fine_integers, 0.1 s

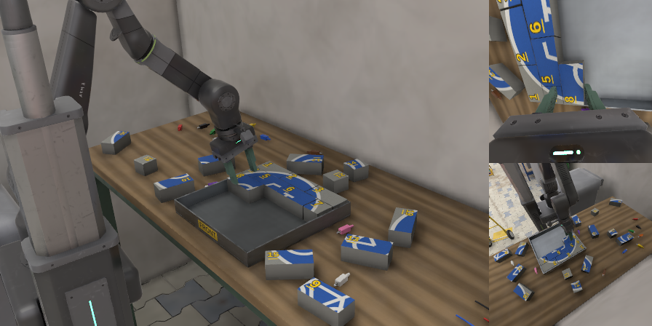R 6 -482 919, 2 -22 -97, -9 97 -23, 53. Camera -1097 134 1555, 79 -44 -43, -52 -85 -7
587,-48195,91944,-1374,31108,-3549,5311

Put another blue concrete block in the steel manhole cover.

-1412,-47564,93500,-1375,31197,-2742,6023
